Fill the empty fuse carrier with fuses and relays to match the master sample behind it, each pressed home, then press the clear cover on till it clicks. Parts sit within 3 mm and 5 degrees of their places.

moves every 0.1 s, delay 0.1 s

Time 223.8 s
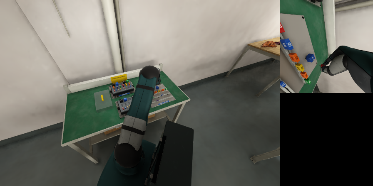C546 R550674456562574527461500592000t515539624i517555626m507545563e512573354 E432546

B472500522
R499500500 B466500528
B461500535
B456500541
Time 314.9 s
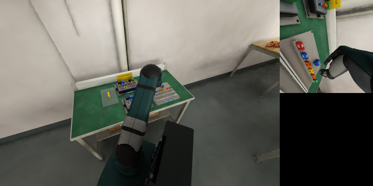C546 R552674450562574525462500593010t515529624i515564625m507544575e512570352 E432546

hold
R502510501 B500500500
R503520502500501500500
R503524503500501501500
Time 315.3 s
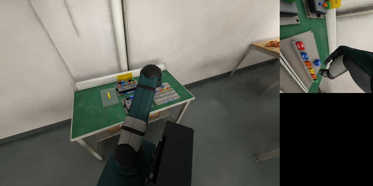C546 R553677450562574525463500593010t515529624i515564625m507544575e513573354 E432546

R503524502
R503519501
R502513501500500500500
R501507501
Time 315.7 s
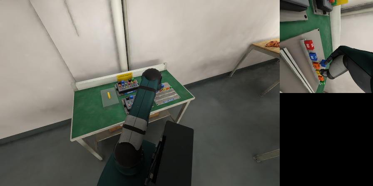C546 R554686451562575524464500593010t515529624i515564625m507544575e514580357 E432546

R499502500
hold
hold
R500500500
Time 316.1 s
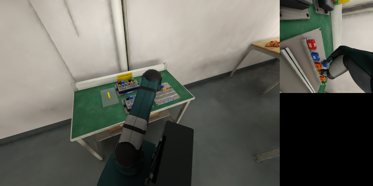C546 R554687451562575524464500593010t515529624i515564625m507544575e514580357 E432546

hold
hold
R500505500
R500510499
R500511499
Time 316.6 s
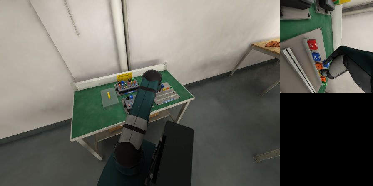C546 R554689451562575524464500593010t515529624i515564625m507544575e515581358 E432546

R500509500
hold
hold
Rt500505500i500497500
